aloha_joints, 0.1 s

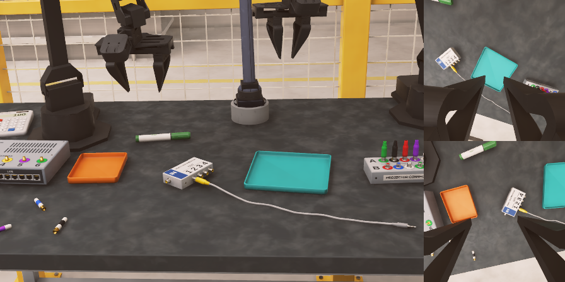R joints 36 0 93 7 90 51, 328 -247 1009, -11 7 -99, 28 96 4, 66. L joints 62 22 55 1 100 72, 278 55 1050, 2 -5 -100, -17 98 -6, 26. Camera 1511 -137 1389, -92 2 -39, 4 100 -4
[1.083, 0.376, 0.965, 0.009, 1.743, 1.258, 0.39, 0.620, -0.003, 1.629, 0.126, 1.567, 0.898, 1.00]

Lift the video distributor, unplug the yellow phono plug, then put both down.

[1.086, 0.299, 1.108, 0.026, 1.613, 1.384, 0.40, 0.608, 0.065, 1.669, 0.173, 1.471, 1.006, 1.00]
